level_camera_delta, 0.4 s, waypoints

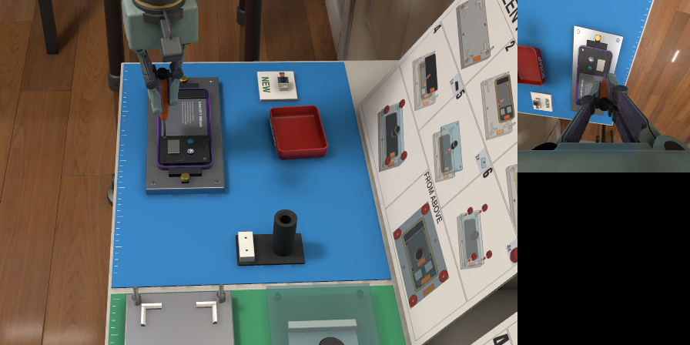R -89 747 849, 0 100 0, -97 0 -25, 9. Camera 851, 3 72 69, 100 -5 0

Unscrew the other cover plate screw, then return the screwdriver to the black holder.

R499501501500398501491
